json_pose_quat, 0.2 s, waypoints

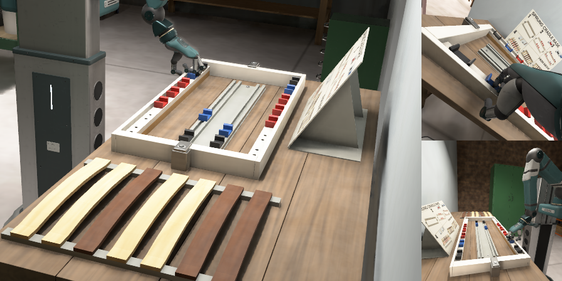R 78 -372 31, 1 -4 -100, 0 -100 4, 20, tips 17 22 106, 17 70 105, 6 44 75. Base. Camera -1755 -945 649, 89 23 -40, 28 -96 7
{"arm": {"position": [0.078, -0.372, 0.031], "rotation": [0.020, 1.000, 0.000, 0.005], "gripper": 0.020, "thumb": [0.017, 0.022, 0.106], "index": [0.017, 0.070, 0.105], "middle": [0.006, 0.044, 0.075]}, "base": [0.000, 0.000, 0.000]}

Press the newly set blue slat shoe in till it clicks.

{"arm": {"position": [0.079, -0.370, 0.034], "rotation": [0.001, 1.000, 0.005, 0.000], "gripper": 0.024, "index": [0.015, 0.075, 0.113]}}
